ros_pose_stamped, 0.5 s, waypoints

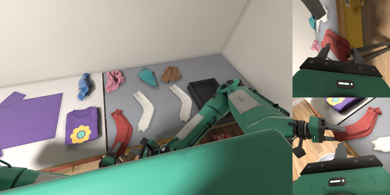R 283 15 864, 39 66 -64, 87 -50 1, 0. L 318 96 800, 75 -41 -52, -46 25 -85, 73. Base. Head -12 54. Camera 125 -15 1512, 57 -12 -81, -21 -98 0
right_pose: {position: {x: 0.2827, y: 0.0154, z: 0.8635}, orientation: {x: -0.784, y: -0.454, z: -0.368, w: 0.209}}
right_gripper: {position: 0.0000}
left_pose: {position: {x: 0.3180, y: 0.0958, z: 0.7997}, orientation: {x: -0.445, y: 0.751, z: -0.419, w: 0.250}}
left_gripper: {position: 0.0730}
base: {forward: 0.0000, left: 0.0000, turn_left: 0.000}
head: {pan: -0.211, tilt: 0.942}

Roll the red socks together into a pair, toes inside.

right_pose: {position: {x: 0.2826, y: 0.0155, z: 0.8636}, orientation: {x: -0.784, y: -0.454, z: -0.368, w: 0.209}}
left_pose: {position: {x: 0.3150, y: 0.0977, z: 0.8082}, orientation: {x: -0.445, y: 0.751, z: -0.419, w: 0.250}}
left_gripper: {position: 0.0540}
base: {forward: 0.0001, left: 0.0000, turn_left: 0.000}
